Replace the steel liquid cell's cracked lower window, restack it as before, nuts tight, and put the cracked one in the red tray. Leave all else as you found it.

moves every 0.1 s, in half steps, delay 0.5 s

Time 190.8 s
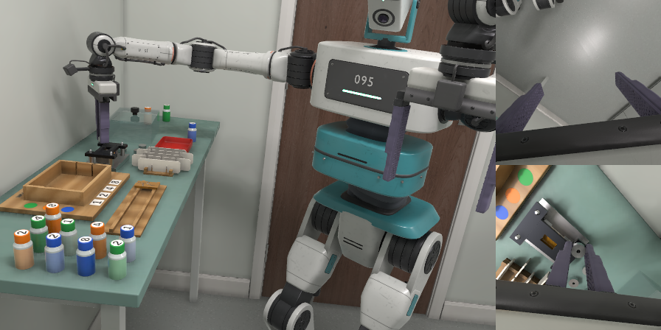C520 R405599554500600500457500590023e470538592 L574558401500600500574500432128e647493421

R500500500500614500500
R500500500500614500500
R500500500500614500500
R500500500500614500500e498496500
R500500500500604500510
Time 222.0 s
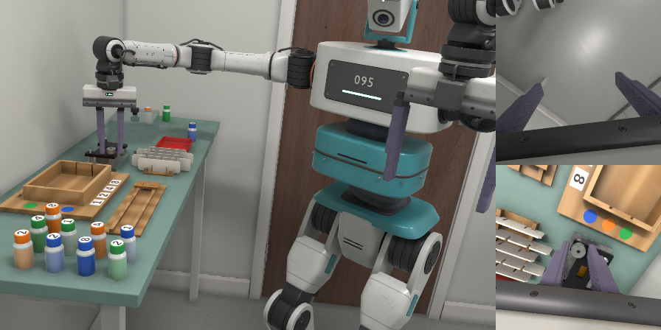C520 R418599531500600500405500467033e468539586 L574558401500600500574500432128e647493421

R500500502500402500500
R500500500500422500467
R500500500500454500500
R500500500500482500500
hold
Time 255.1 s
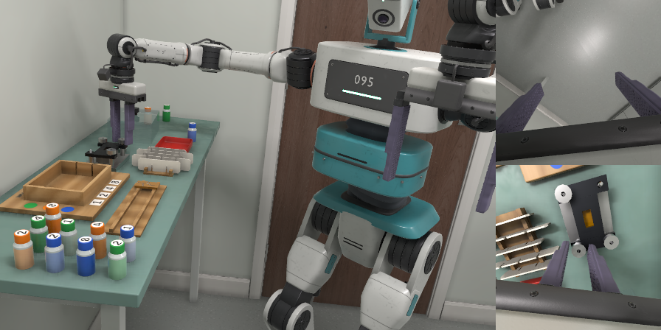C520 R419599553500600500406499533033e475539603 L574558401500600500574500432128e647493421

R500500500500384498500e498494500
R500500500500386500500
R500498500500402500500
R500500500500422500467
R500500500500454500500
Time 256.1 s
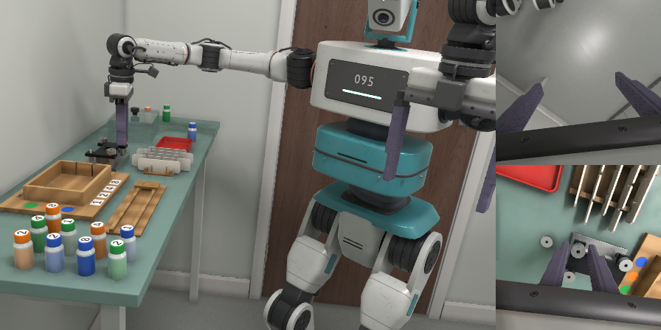C520 R419598553500600500512500401033e475539603 L574558401500600500574500432128e647493421

hold
R500500500500548500500
R500500500500598500500
R500500500500612500500
R500500500500612500500
R500500500500614500500
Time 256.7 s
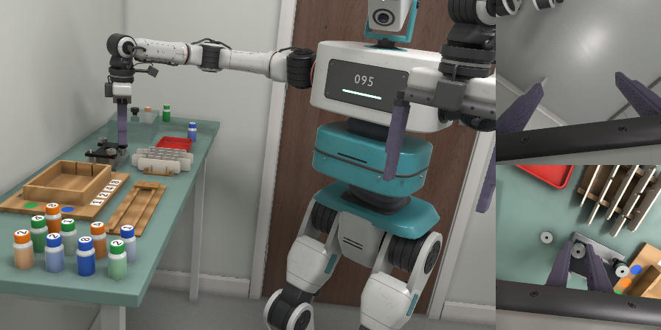C520 R419598553500600500526500403023e475539603 L574558401500600500574500432128e647493421

R500500502500614500500
R500500502500614500500
R500500502500614500500
R500500502500614500500
R500500502502614500500e500494502
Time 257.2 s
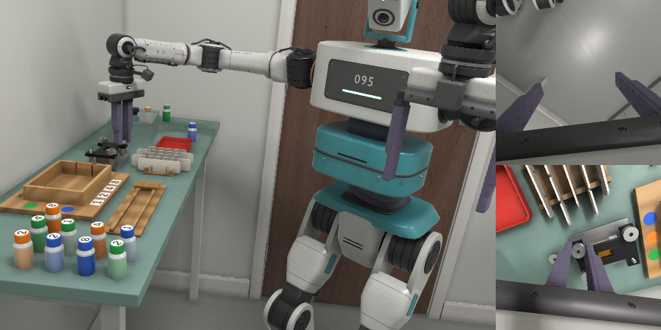C520 R419599553500600500449500414023e475539603 L574558401500600500574500432128e647493421

R502500502502614500500
R502500502500614500500
R502500502500614500500
R502500502502614500500
R502500500502612500500
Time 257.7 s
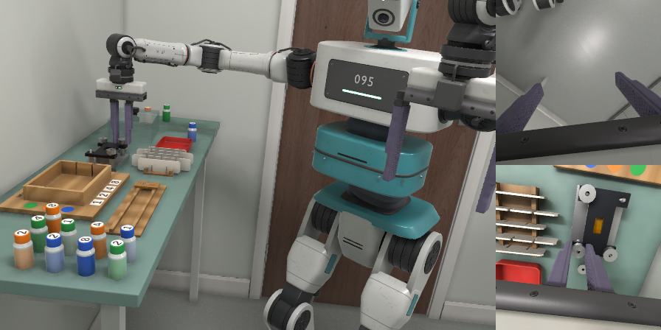C520 R419599553500600500401500516023e475540603 L574558401500600500574500432128e647493421

R502500500502612500500
R502500500502614500500
R502500500502614500500
R502500500500614500500
R502500500500614500500
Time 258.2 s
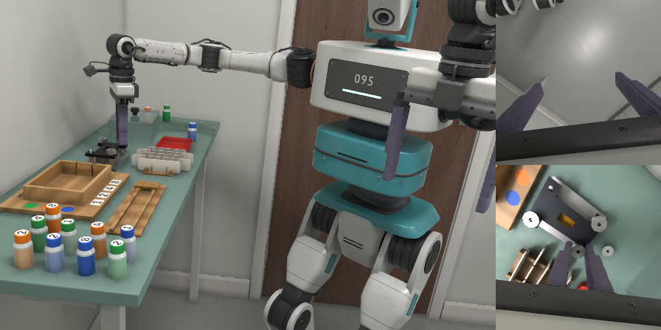C520 R419599553500600500469500595023e475539603 L574558401500600500574500432128e647493421

R502500500500612500500
R502500500500612500500e498494500 Le500500502
R502500498500614500500
R502500498500606500510
R500500498500564500500
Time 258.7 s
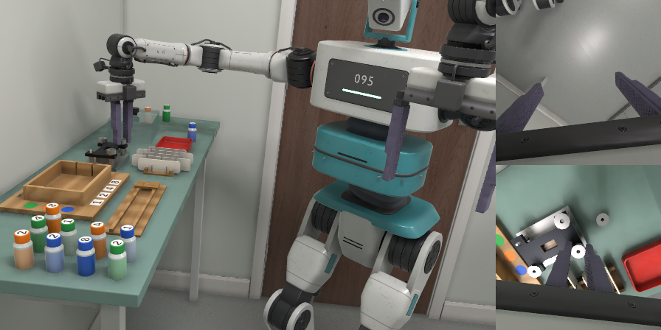C520 R419599553500600500570501571023e475540603 L574558401500600500574500432128e647493421

R500500498500522500500
hold
R500500500
hold
R500500502500492500500
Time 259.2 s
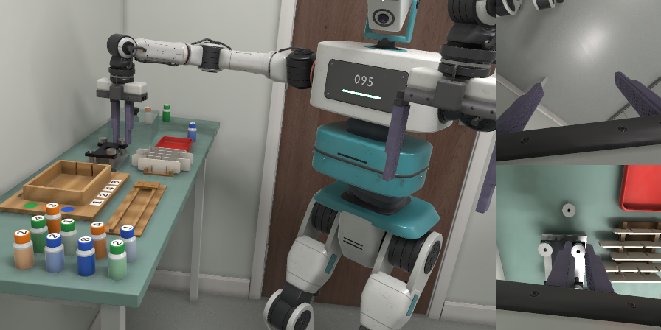C520 R419599554500600500599500484023e475539603 L574558401500600500574500432128e647493421

R500500500500450500500
R500500500500406500500
R500500500500388500500
R500500500500384500500
R500500500500382500500
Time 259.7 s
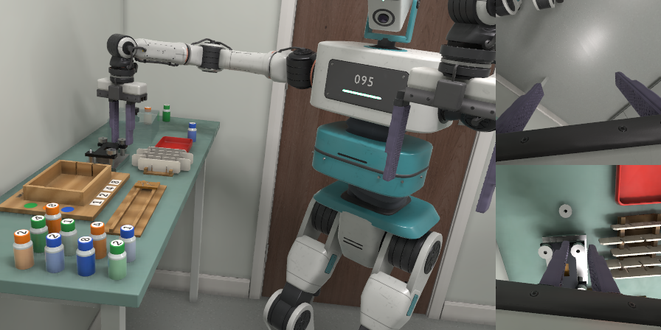C520 R419599553500600500597500475033e475539603 L574558401500600500574500432128e647493421

R500500500500382500500
R500500500500384500500
R500500500500384500500
R500500500500384500500
R500500500500384500500e498494502
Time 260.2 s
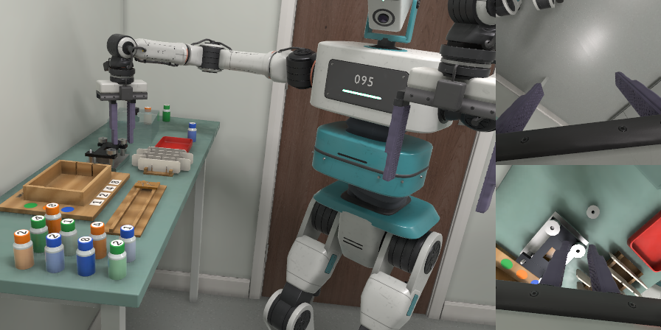C520 R419599553500600500585500553033e475539603 L574558401500600500574500432128e647493421

R500500500500384500500
R500500500500384500500
R500500500500382500500
R500500500500382500500
R500500500500384500500
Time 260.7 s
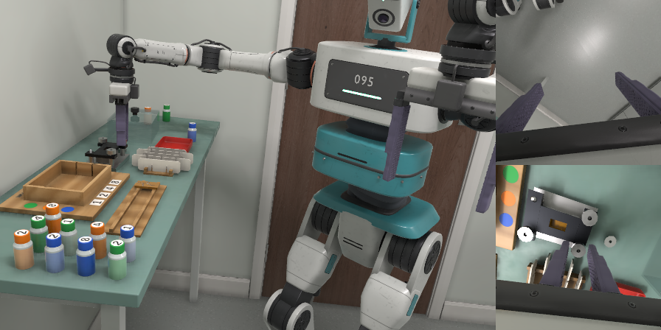C520 R419599553500600500489500599033e475540603 L574558401500600500574500432128e647493421

R500500500500384500500
R500500500500384498500
R500500500500384498500
R500500500500384500500
R500500500500384500500
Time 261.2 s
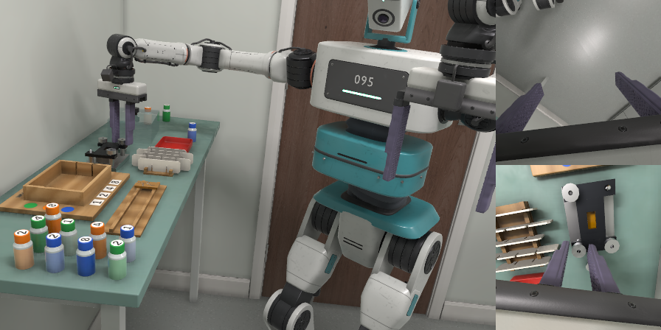C520 R419599553500600500403500522033e475539603 L574558401500600500574500432128e647493421

R500500500500382500500
R500500500500386500500e500494500 Le500500502
R500500502500402500500
R500498500500422500467
R500500500500454500500
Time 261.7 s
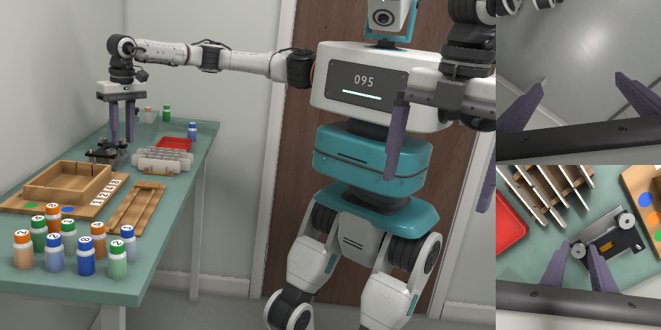C520 R419599553500600500437500422033e475539603 L574558401500600500574500432128e647493421

R500502500500482500500
hold
R500500500
hold
hold
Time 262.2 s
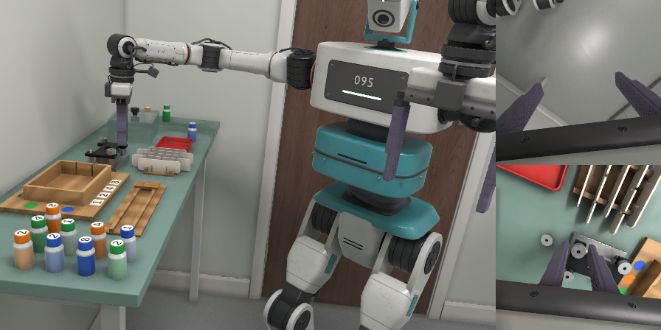C520 R419599553500600500522500402033e475539603 L574558402500600500574500432128e647493421

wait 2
R500500500500548500500
R500500500500596500500
R500500500500612500500
R500500500500614500500
R500500500500614500500
R500500502500614500500
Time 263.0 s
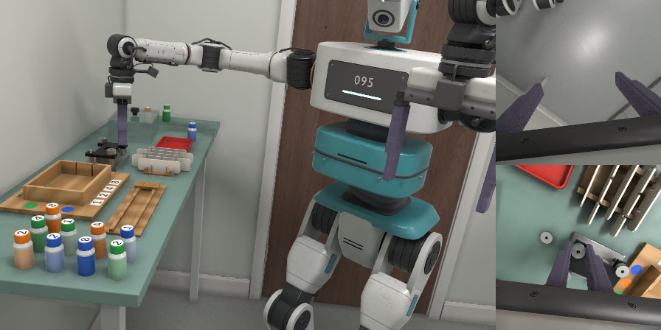C520 R419599553500600500526500403023e475539603 L574558401500600500574500432128e647493421

R500500502500614500500
R500500502500614500500
R500500502500614500500e498494502
R500500502500614500500
R502500502500614500500
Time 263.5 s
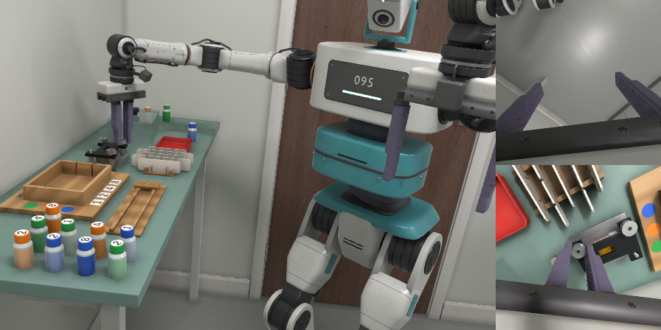C520 R419599553500600500440500420023e475539603 L574558401500600500574500432128e647493421

R502500502500614500500
R502500502500612500500
R502500502500612500500
R502500502500614500500
R502500500500614500500
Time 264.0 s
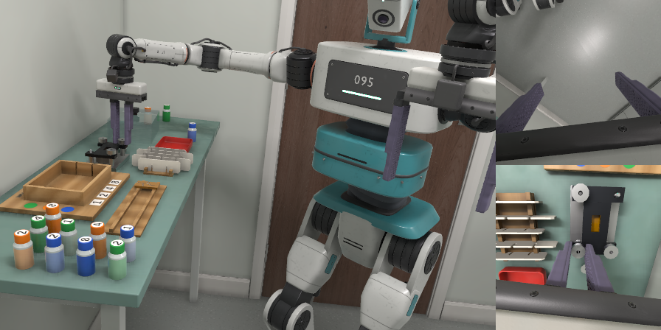C520 R419599553500600500404500527023e475539603 L574558401500600500574500432128e647492421

R502500500500614500500
R502500500500614500500
R502500500500614500500
R502500500500614500500
R502500500500612500500e498494502
